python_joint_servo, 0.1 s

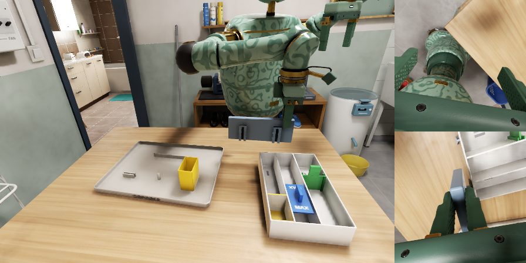R joints 98 56 -84 105 131 -117 39, 481 -287 152, -1 0 -100, 76 -65 -1, 15. L joints 135 7 -96 86 162 -112 114, 411 -27 333, 0 0 -100, 0 -100 0, 110. Torso joints 305. Base. Camera 877 -757 424, -81 37 -45, 45 89 -7
right.servo_j([1.705, 0.974, -1.471, 1.824, 2.285, -2.049, 0.672])
right.gripper.move(0.015)
left.servo_j([2.350, 0.117, -1.673, 1.502, 2.832, -1.950, 1.997])
left.gripper.move(0.110)
torso.move(0.305)
base.move(0.000, 0.000, 0.000)

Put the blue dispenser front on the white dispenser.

right.servo_j([1.664, 0.955, -1.459, 1.820, 2.235, -2.025, 0.609])
right.gripper.move(0.000)
